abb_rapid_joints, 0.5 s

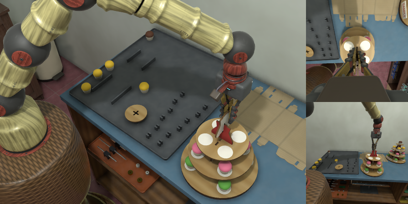R joints 48 37 -2 88 0 56 -49, 486 -500 1045, 1 0 -100, 2 -100 0, 4. Torso joints 251. Base. Camera -144 -846 1899, 45 50 -74, 68 -73 -7
MoveAbsJ [47.9,37.2,-1.6,87.7,0.4,55.9,-49.2], vmax, fine, tool0;
g_MoveTo 4.2;
Set_torso [251.4];
Set_base [0.0,0.0,0.0];

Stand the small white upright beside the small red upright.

MoveAbsJ [47.9,37.7,-1.0,87.9,0.4,54.6,-49.2], vmax, fine, tool0;
g_MoveTo 0.0;
Set_base [0.1,0.0,0.0];
